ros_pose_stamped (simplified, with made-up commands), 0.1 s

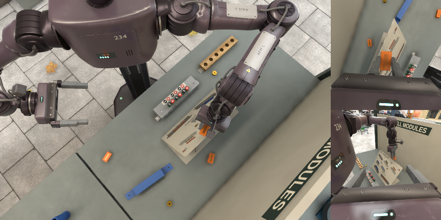R 306 -102 1369, 3 95 -32, 99 2 16, 110. L 399 292 1147, 21 -15 -97, -58 -81 0, 28. Base. Camera 515 117 1976, -25 3 -97, 13 99 0
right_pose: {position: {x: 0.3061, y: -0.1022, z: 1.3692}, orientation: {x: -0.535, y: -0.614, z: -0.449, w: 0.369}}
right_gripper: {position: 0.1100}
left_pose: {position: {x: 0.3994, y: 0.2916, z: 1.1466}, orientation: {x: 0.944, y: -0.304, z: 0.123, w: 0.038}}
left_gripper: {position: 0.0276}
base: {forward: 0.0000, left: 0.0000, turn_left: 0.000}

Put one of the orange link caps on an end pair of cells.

right_pose: {position: {x: 0.3064, y: -0.1022, z: 1.3690}, orientation: {x: -0.534, y: -0.614, z: -0.449, w: 0.368}}
left_pose: {position: {x: 0.3952, y: 0.2380, z: 1.1364}, orientation: {x: 0.923, y: -0.361, z: 0.123, w: 0.048}}
left_gripper: {position: 0.0009}
base: {forward: 0.0000, left: 0.0001, turn_left: 0.000}
